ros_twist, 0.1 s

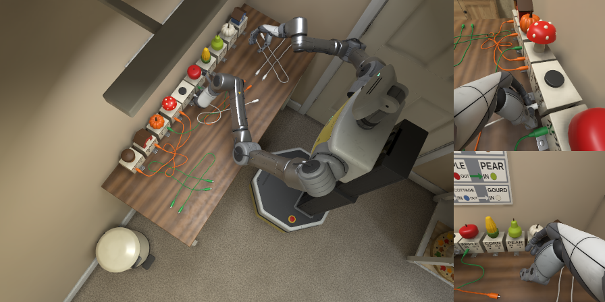R 598 -272 173, 18 51 -84, 94 -34 0, 40, tips 14 23 134, 25 79 135, 6 79 135, -11 80 131. L 726 53 30, 52 -27 -81, 4 -94 34, 0, tips 18 -40 122, 20 -60 123, 7 -48 68, -11 -47 60. Base. Camera 274 631 1513, 11 -27 -96, -84 -54 6

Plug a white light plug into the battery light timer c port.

right_twist: {linear: {x: 0.000, y: 0.000, z: 0.000}, angular: {x: 0.00, y: 0.00, z: 0.00}}
right_gripper: {position: 0.039}
right_thumb: {thumb_x: 0.000, thumb_y: 0.000, thumb_z: 0.000}
right_index: {index_x: 0.000, index_y: 0.000, index_z: 0.000}
right_middle: {middle_x: 0.000, middle_y: 0.000, middle_z: 0.000}
right_ring: {ring_x: 0.000, ring_y: 0.000, ring_z: 0.000}
left_twist: {linear: {x: 0.010, y: 0.001, z: 0.000}, angular: {x: 0.00, y: 0.00, z: 0.00}}
left_gripper: {position: 0.000}
left_thumb: {thumb_x: 0.000, thumb_y: 0.000, thumb_z: 0.000}
left_index: {index_x: 0.000, index_y: 0.000, index_z: 0.000}
left_middle: {middle_x: 0.000, middle_y: 0.000, middle_z: 0.000}
left_ring: {ring_x: 0.000, ring_y: 0.000, ring_z: 0.000}
cmd_vel: {linear: {x: 0.000, y: 0.000}, angular: {z: 0.00}}
